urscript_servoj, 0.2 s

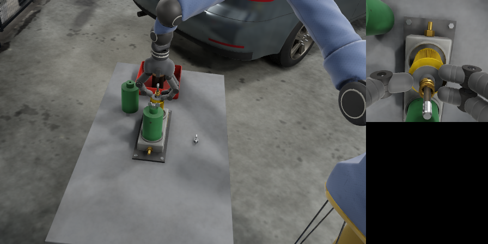R joints -2 117 -15 108 -66 20 -45, 525 -739 139, 0 -1 -100, -90 43 0, 30, tips 0 -28 159, 15 23 160, -15 25 160. Torso joints 597. Base. Camera 926 240 928, -36 -67 -65, -91 39 10
servoj([-0.0352, 2.0451, -0.2533, 1.8918, -1.1473, 0.3440, -0.7769])
rq_move(205)
set_thumb([0.000, -0.028, 0.159])
set_index([0.015, 0.023, 0.160])
set_middle([-0.015, 0.025, 0.160])
set_torso([0.597])
set_base([0.000, 0.000, 0.0000])

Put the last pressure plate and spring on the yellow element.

servoj([-0.0373, 2.0380, -0.2568, 1.8951, -1.1418, 0.3326, -0.7741])
rq_move(230)
set_thumb([0.000, -0.023, 0.157])
set_index([0.015, 0.020, 0.159])
set_middle([-0.015, 0.020, 0.158])
